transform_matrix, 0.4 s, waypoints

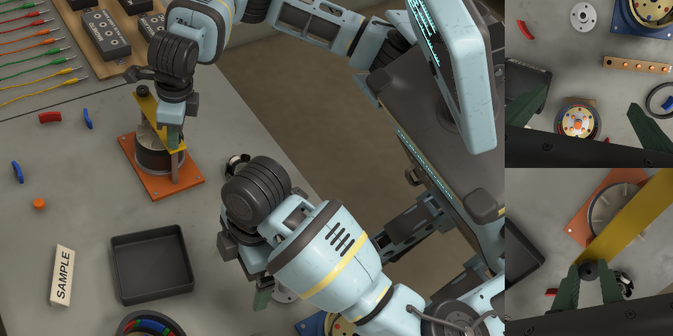R 555 -284 158, 0 0 -100, -48 -88 0, 25. L 564 73 215, 0 0 -100, 0 100 0, 110. Base. Camera 810 479 1029, -32 -56 -76, -91 40 9
right matrix: 0.878 -0.479 0.001 0.555 -0.479 -0.878 0.000 -0.284 0.000 -0.001 -1.000 0.158; gripper: 0.025
left matrix: -1.000 -0.001 -0.003 0.564 -0.001 1.000 0.001 0.073 0.003 0.001 -1.000 0.215; gripper: 0.110
base: 0.000 0.000 0.000

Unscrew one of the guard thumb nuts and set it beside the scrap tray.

right matrix: 0.993 0.120 0.008 0.556 0.120 -0.993 -0.012 -0.284 0.006 0.013 -1.000 0.163; gripper: 0.000
left matrix: -1.000 -0.001 0.000 0.564 -0.001 1.000 0.000 0.072 0.000 0.000 -1.000 0.217
